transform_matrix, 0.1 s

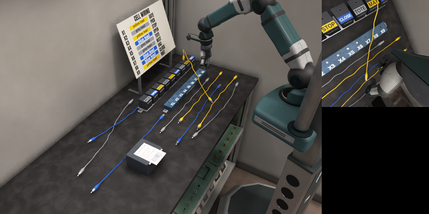R 558 37 162, -44 53 -72, 25 -70 -67, 16, tips 17 25 107, 17 69 108, 6 44 74. Base. Camera -352 1096 1027, 59 -50 -63, -64 -77 0
matrix: 0.861 0.250 -0.443 0.558 0.476 -0.702 0.529 0.037 -0.179 -0.667 -0.723 0.162; gripper: 0.016; thumb: 0.017 0.025 0.107; index: 0.017 0.069 0.108; middle: 0.006 0.044 0.074
base: 0.000 0.000 0.000

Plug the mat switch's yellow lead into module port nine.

matrix: 0.905 -0.013 -0.426 0.538 0.263 -0.770 0.581 0.042 -0.336 -0.638 -0.693 0.157; gripper: 0.017
